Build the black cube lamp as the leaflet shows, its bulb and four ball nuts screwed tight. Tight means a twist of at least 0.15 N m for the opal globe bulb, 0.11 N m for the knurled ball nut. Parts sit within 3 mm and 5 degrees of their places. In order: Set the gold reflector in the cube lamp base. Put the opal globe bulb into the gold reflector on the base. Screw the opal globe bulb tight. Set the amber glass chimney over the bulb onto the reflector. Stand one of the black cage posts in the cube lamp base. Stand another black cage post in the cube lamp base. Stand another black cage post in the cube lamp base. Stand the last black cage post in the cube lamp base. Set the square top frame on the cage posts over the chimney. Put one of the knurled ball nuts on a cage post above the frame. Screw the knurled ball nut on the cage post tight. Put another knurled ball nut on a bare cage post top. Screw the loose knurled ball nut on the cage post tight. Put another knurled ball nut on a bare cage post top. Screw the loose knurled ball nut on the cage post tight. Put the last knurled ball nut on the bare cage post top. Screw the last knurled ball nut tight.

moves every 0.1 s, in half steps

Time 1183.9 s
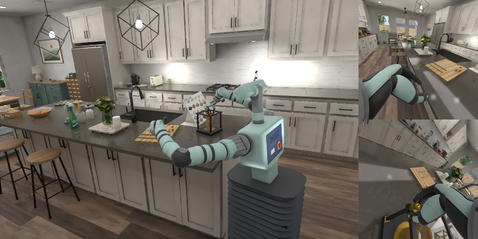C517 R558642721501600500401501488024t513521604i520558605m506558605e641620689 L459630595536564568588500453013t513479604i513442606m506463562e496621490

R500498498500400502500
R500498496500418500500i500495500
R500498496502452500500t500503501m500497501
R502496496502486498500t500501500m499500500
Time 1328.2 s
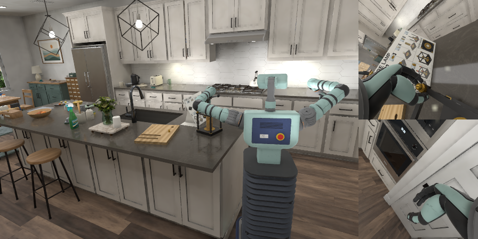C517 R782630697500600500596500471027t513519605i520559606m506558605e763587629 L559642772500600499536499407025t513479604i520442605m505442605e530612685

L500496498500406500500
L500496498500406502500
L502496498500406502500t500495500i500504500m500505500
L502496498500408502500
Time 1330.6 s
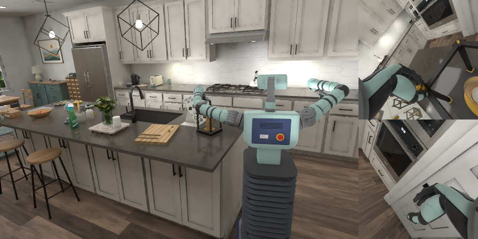C517 R782630697500600500596500471027t513519605i520559606m506558605e763587629 L559642773500600501418500443015t514475604i520447605m506447606e536619692

Lt499501500i500497500m500497500
Lt499502500i500497500m500497500
L500498498t499503500i500497500m500497500
hold
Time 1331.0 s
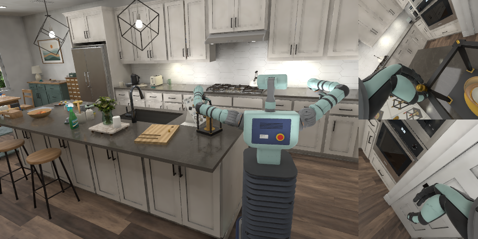C517 R782630697500600500596500471027t513519605i520559606m506558605e763587629 L559642773500600500418500443021t514477604i520444605m506443606e536619692

Lm500498500
L500496496500490500500i500499500
L500496496500474500500i500499500
L500496496500454500500t499501500
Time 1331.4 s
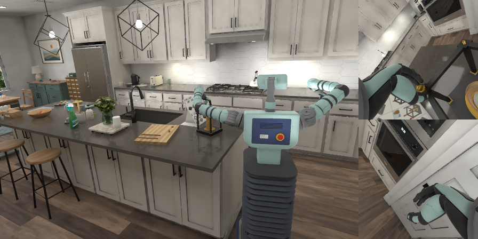C517 R782630697500600500596500471027t513519605i520559606m506558605e764587629 L559642773500600500426500433023t513478604i520443605m506442606e534619690

L500498496500436500500t499497500i500502500m500504500
L500496496500428500500t499495500i500504500m500506500
L500496496500432500500i500504500
L500496498502452500500t500496500i500504500m500505499
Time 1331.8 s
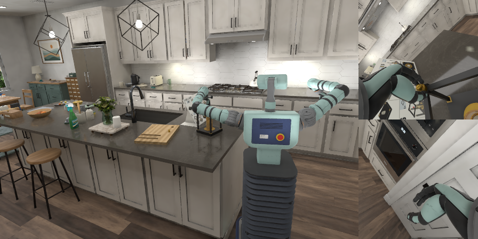C517 R782630697500600500596500471027t513519605i520559606m506558605e763587629 L559642772500600500467500405016t512475604i520446605m506446606e528615683

L502498498502474500500i500501500m499503499
L502498498500490498500t502490497i499504499m499506498
L500496498500500498500t503482493i499507497m499508496
L500496496500512500500t503481493i499508497m500509496
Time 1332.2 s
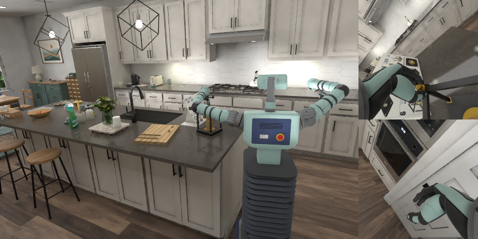C517 R782630697500600500596500471027t513519605i520559606m506558605e763587629 L559642773500600500473500404012t512473604i520448605m505448605e528615683

L500496496500524500500t503480493i499509497m500510496
L502496498500530500500t503480492i498510497m499511496
L502496498500530500500t502483494i498508498m499509497
L502496496500530500500t501484495m500507497
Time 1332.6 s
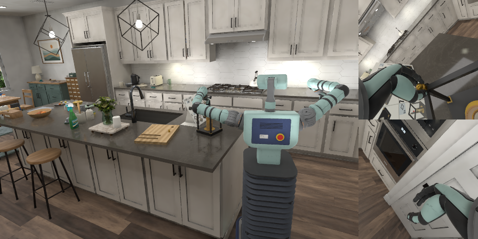C517 R782630697500600500596500471027t513519605i520559606m506558605e763587629 L559642773500600500453500412011t514472604i520448605m504449605e529616684

L502496496500530500500t500486495i499507498
L502496498500530500500t499487496m500506498
L502496498500530500500t498486495m500506497
L502496496500528500500
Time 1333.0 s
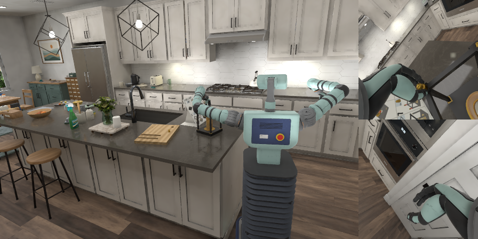C517 R782630697500600500596499471027t513519605i520559606m506558605e763587629 L558642773500600500434500424011t515472604i520448605m505450605e531618687

L502496496500528502500t497484494i499508497
L502496496500530502500t497487496i499507498m501505498
L502496496500530500500t497486495m500506498
L502496496500530500500t497484494i498508497m500507497
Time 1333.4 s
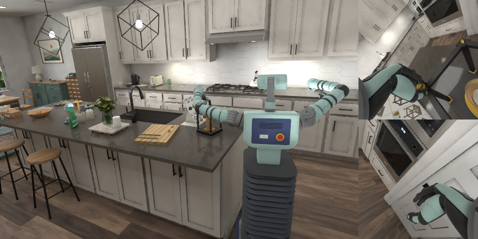C517 R782630697500600500596499471027t513519605i520559606m506558605e764587629 L558642773500600500419500441011t515472604i520448605m505450605e535619691

L504496496500528500500t496485494
L504496496500516500500m501506497
Lt495485494
Lt495483493
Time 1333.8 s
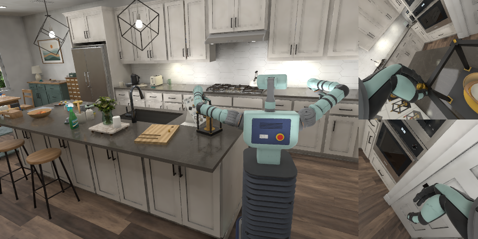C517 R782630697500600500596499471027t513519605i520559606m506558605e763587629 L558642773500600500414501449011t515472604i520448605m505450605e538620694

Lt495482493i499509497m500507497
Lt496486495i499507498m500505498
Lt498495498i499502499m500502499
Lt500501500i500499500m500499500
Lt500502500i500499500
Lt500502500i500498500m500498500
Lt500502500i500497500m500497500
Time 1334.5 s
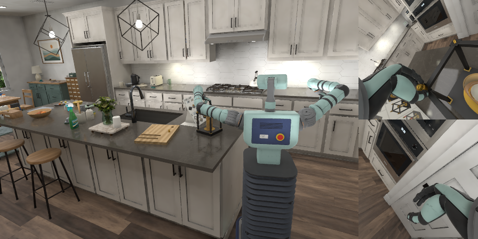C517 R782630697500600500596500471027t513519605i520559606m506558605e764587629 L559642773500600500414500449016t515476604i520446605m504448605e538620694

Lt500503500i500496500m500495500
Lt500503500i500498500
Lm500497500
Lt499501500m501498500
Lt498501500i500499500m501498500
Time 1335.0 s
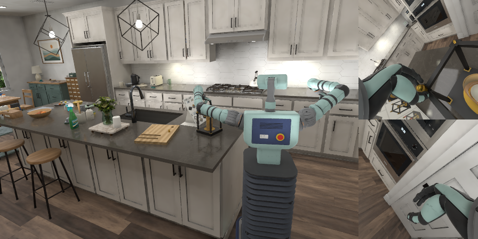C517 R782630697500600500596500471027t513519605i520559606m506558605e764587629 L559642773500600500414500449023t515478604i520443605m505443605e538620694

L500498496500490500500
L500498496500476500500t498498500i500501500m500503500
L498496496500456500500t499496500i500503500m500505500e469490471
L498496496500444500500t499496500m500505500
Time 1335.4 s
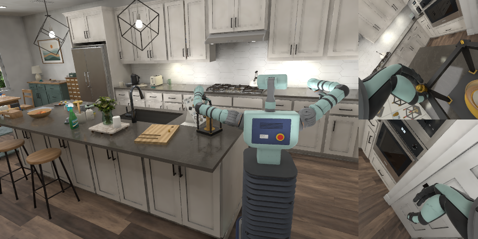C517 R782630697500600500596500471027t513519605i520559606m506558605e764587629 L559642773500600500425500434020t513477604i520444605m505445605e534619690

L500496496502456500500t500496500i500504500m500505500
L502496496502476500500t500497500i500504500
L500498498500490500500t500501500m500500499
L500498498t501497499i499500500m500503499
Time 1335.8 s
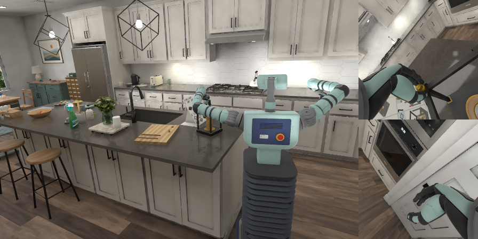C517 R782630697500600500596500471027t513519605i520559606m506558605e763587629 L559642773500600500442500419015t512475605i520447605m505447606e530617686

L500496496500514500500t502487496i499503499m500507497
L500496496500526500500t502483495i499505498m500508497
L500496498500532500500t501487496
L502496498500532500500t501487496i499506498m499508497
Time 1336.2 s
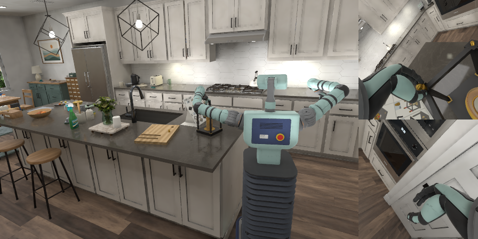C517 R782630697500600500596499471027t513519605i520559606m506558605e763587629 L559642773500600500429500429012t514473604i520447605m505448605e532618688

L502496496500532500500
L502496496500532500500
L502496496500532500500t499485495i499507498
L502496496500530500500t498486495
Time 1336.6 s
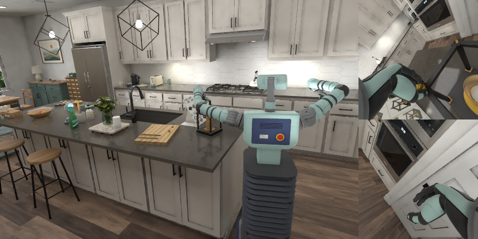C517 R782630697500600500596499471027t513519605i520559606m506558605e764587629 L559642773500600500414500448011t516472604i519448605m504450605e538619693

L502496496500518500500t497484494i499508498m501507497
Lt496482493i499509497m501508496
Li499510497m501509496
hold
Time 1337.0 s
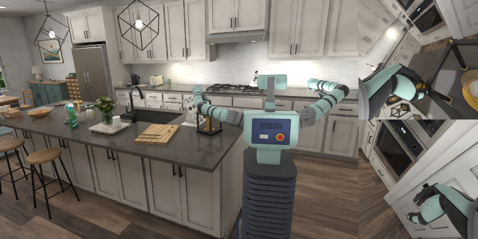C517 R782630697500600500596499471027t513519605i520559606m506558605e764587629 L558642773500600500411500455011t517472604i520448605m505450605e540619695

Lt495481493
hold
L502496494t494481492
hold
Lt496484494i499508497m500507496
Lt497493498i499503499m500503499
Lt500501500i500499500m500499500
Li500499500
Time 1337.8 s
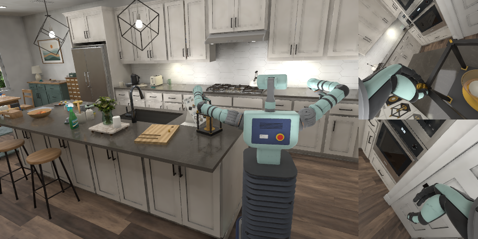C517 R782630697500600500596499471027t513519605i520559606m506558605e764587629 L558642773500600500411500455012t517473604i520447605m505449605e540619695

Lt500502500i500498500m500498500
L502496496t500502500i500498500m500497500
Lt499504500i500496500m500495500
Lt497506500m501493500
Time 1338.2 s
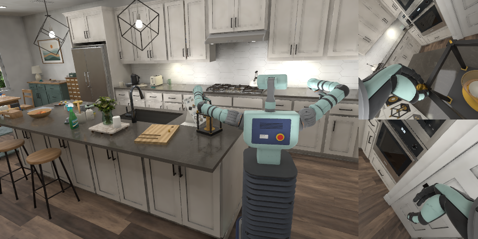C517 R782630697500600500596500471027t513519605i520559606m506558605e764587629 L559642773500600500411500455018t517476604i520444605m505446605e540619695

Lt497504500m501495500
hold
Lt498501500
hold
hold
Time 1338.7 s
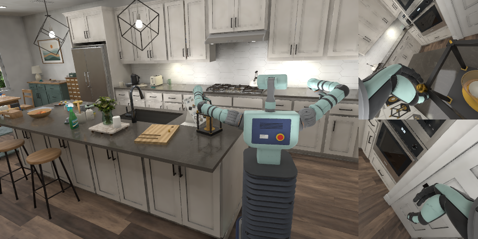C517 R782630697500600500596500471027t513519605i520559606m506558605e764587629 L559642773500600500411500455026t513480604i520442605m505441605e540619695

L500478496
L502456496t500501500i500498500
L502442496500496500500
L498438496500488500500
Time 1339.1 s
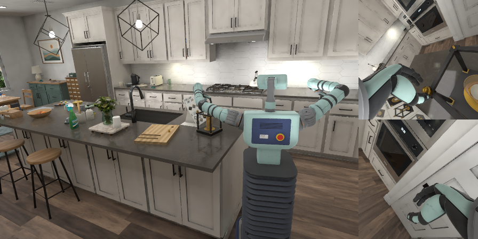C517 R782630697500600500596499471027t513519605i520559606m506558605e764587629 L559635773501600500411500454027t513480604i520441605m506441605e542615697

L482452491500476502500
L461474484502468502500
L437500477502466500500
L423522475500464498500
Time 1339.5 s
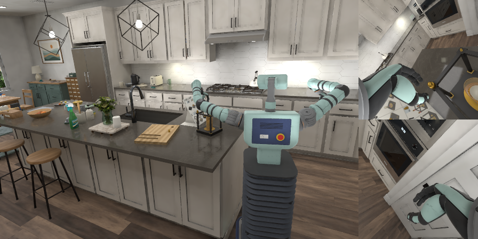C517 R782630697500600500596500471027t513519605i520559606m506558605e764587629 L551629770499600500423500436027t513481604i520440605m506441605e535613690

L419530474500462498500
L419530474500464500500
L421528474500464500500
L421528474500464500500
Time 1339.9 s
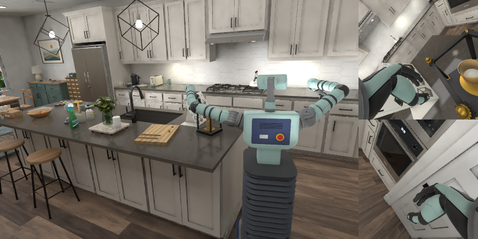C517 R782630697500600500596500471027t513519605i520559606m506558605e763587629 L533636765500600500444500417027t513481604i520440605m506441605e525614678

L421530474500464500500
L421530474500462500500
L419528474500462502500
L421528474500464502500
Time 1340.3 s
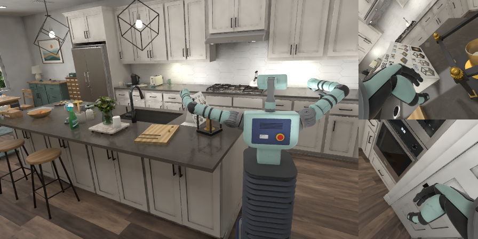C517 R782630697500600500596500471027t513519605i520559606m506558605e763587629 L515644760500600500470500405027t513481604i520440605m506441605e520611668

L421530474500464500500
L421530474500464500500
L421528474500462502500
L421528472500462502500
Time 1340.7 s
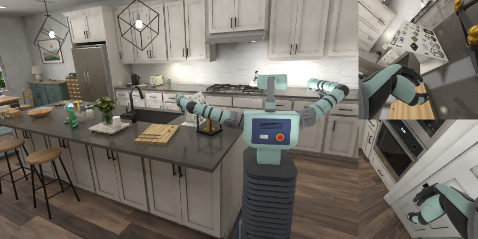C517 R782630697500600500596500471027t513519605i520559606m506558605e763587629 L497651755500600500497500400027t513481604i520440605m506441605e518609663

L421528472502464502500
L421530474500464500500
L421530474500462500500
L423530475500462502500
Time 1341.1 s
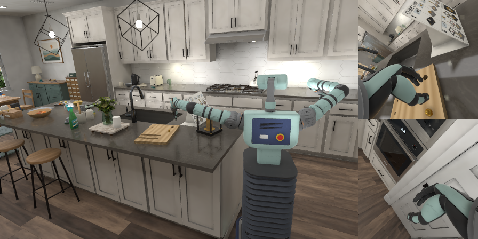C517 R782630697500600500596500471027t513519605i520559606m506558605e763587629 L480658750501600500525500403027t513481604i520440605m506441605e517610662

L427532477500464502500
L439538479500466502500
L465548486500470502500
L488554495500476502500
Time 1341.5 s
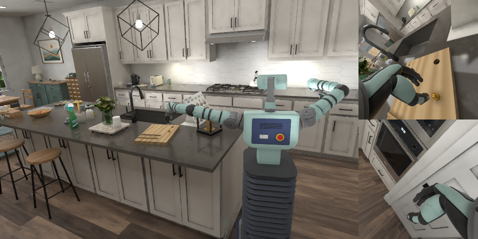C517 R782630697500600500596499471027t513519605i520559606m506558605e763587629 L467667746500600500549500413027t513481604i520440605m506441605e517616664

L500548498500486502500e502512508
L502536498
L502516498
L502502496
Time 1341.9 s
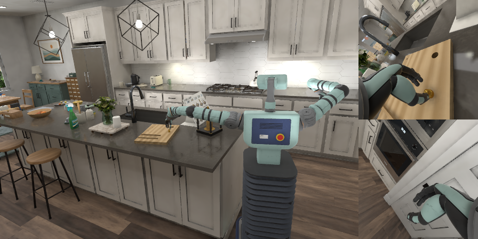C517 R782630697500600500596499471027t513519605i520559606m506558605e763587629 L466676746500600500554500416027t513481604i520440605m506441605e517618665

hold
hold
hold
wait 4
L504496498
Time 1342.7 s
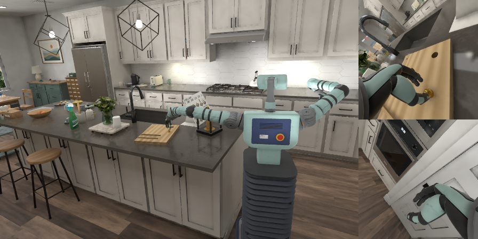C517 R782630697500600500596499471027t513519605i520559606m506558605e763587629 L466676746500600500554500416027t513481604i520440605m506441605e517618665

hold
hold
L500494496
hold
L502498496
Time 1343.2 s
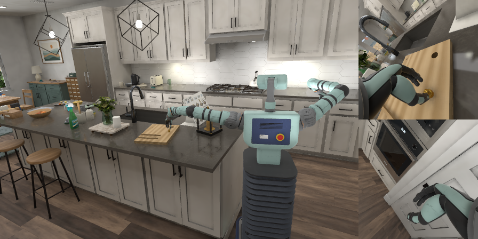C517 R782630697500600500596499471027t513519605i520559606m506558605e763587629 L467676746500600500554500416027t513481604i520440605m506441605e517618665

L500512492
L500526490
L500530492
L500526494
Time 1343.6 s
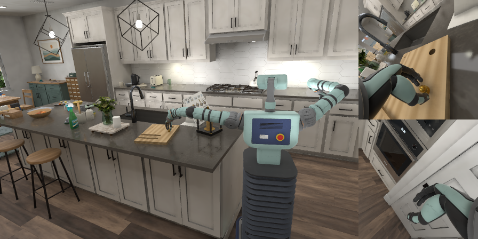C517 R782630697500600500596500471027t513519605i520559606m506558605e763587629 L466681745500600500554500416027t513481604i520440605m506441605e517619665

L502514496
hold
hold
Lt500498500i500502500m500503500
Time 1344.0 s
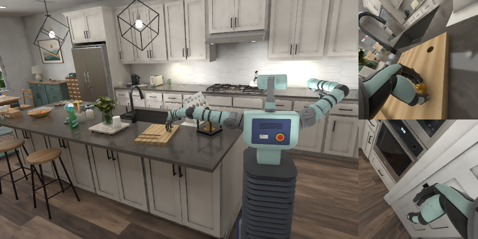C517 R782630697500600500596499471027t513519605i520559606m506558605e763587629 L467683745500600500554500416027t513481604i520440605m506441605e517620665

Lt500495500i500504500m500505500
Li500504500m500505500
Lt500496500i500505500m500505500
Lt500497500i500505500
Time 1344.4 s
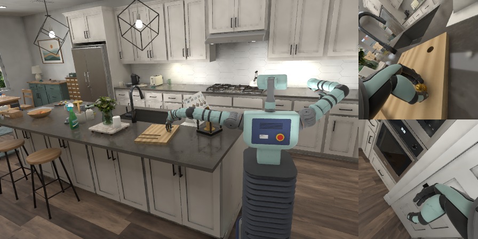C517 R782630697500600500596499471027t513519605i520559606m506558605e763587629 L466683745500600500554500416017t513476604i520445605m506447605e517620665

Lt500499500i499500500m500501500
Lt500496499i499501500m500503499
Lt500494498i499501499m500503498
Lt500497499i500501500m500502499
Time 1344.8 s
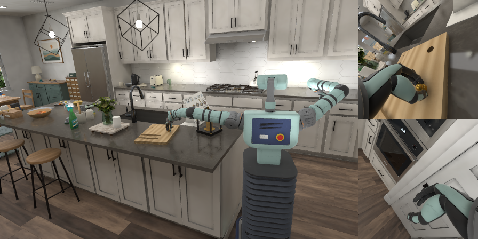C517 R782630697500600500596499471027t513519605i520559606m506558605e763587629 L467683745500600500554500416014t513474604i519447605m506447605e517620665

Lt500497500i500501500m500503499
Lt500496499i500502500m500504499
Lt500495499
hold
L500494498t500494498i500502499m499504498
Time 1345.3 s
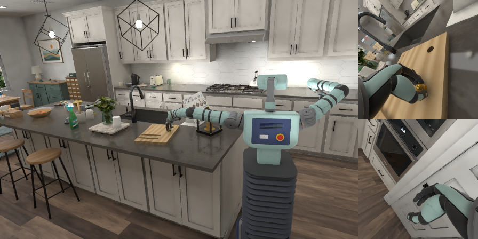C517 R782630697500600500596499471027t513519605i520559606m506558605e763587629 L466683745500600500554500416014t513474604i520447605m506448605e517620665

L500482498t500493498m499505498
L502466496i500502499
L502452496
L502440498
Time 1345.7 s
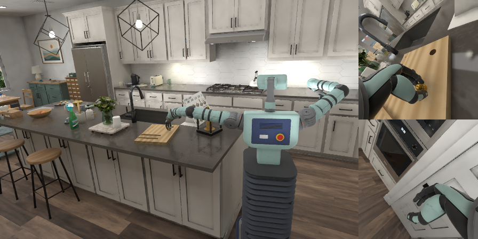C517 R782630697500600500596499471027t513519605i520559606m506558605e763587629 L466678745500600500554500416013t513474604i520448605m505448605e517617664

L502424498500498498500
L502408496
L502398496500498500500
L502392498
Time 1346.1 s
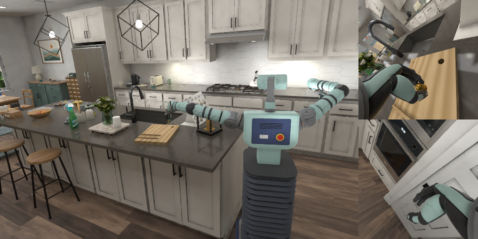C517 R782630697500600500596499471027t513519605i520559606m506558605e763587629 L466659745500600500555500417013t513474604i520448605m505448605e517611663

L502390498500498500500
L502392496500498500500
L508394496500496500500t499492498i499503499m500505498
L520398497m500506498
